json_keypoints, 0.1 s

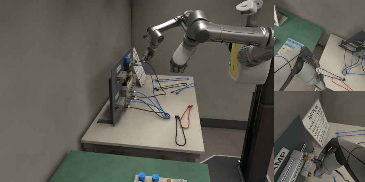R 743 -248 275, 50 37 -78, 1 -91 -42, 1, tips 18 38 122, 19 61 123, 6 49 67, -11 46 60. L 458 504 463, -12 -74 -66, -59 -48 64, 12, tips 16 -30 122, 18 -71 123, 6 -47 80, -11 -43 71. Base. Camera 471 1555 759, 16 -91 -37, -99 -17 0
{"right": {"points": [682.3, -292.3, 368.4, 742.5, -238.5, 279.0, 742.7, -257.7, 270.1], "thumb": [17.6, 37.8, 122.3], "index": [19.0, 60.9, 123.4], "middle": [6.4, 49.3, 66.7], "ring": [-10.8, 46.5, 59.9]}, "left": {"points": [471.7, 592.8, 542.3, 448.0, 496.4, 473.1, 467.0, 511.9, 452.5], "thumb": [16.4, -30.5, 121.9], "index": [17.9, -70.6, 123.5], "middle": [6.4, -46.9, 80.1], "ring": [-10.8, -43.3, 70.9]}, "base": [0.0, 0.0, 0.000]}

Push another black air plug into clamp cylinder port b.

{"right": {"points": [682.3, -292.2, 368.6, 742.5, -238.7, 279.0, 742.6, -257.2, 270.4], "thumb": [18.7, 51.4, 116.9], "index": [21.1, 48.7, 117.1], "middle": [6.4, 49.3, 66.9], "ring": [-10.8, 46.5, 60.0]}, "left": {"points": [471.6, 592.7, 542.5, 447.8, 496.2, 473.3, 467.0, 511.9, 452.4], "thumb": [16.2, -30.3, 122.3], "index": [17.7, -70.1, 123.4], "middle": [6.2, -47.0, 79.8], "ring": [-10.8, -43.3, 70.8]}}
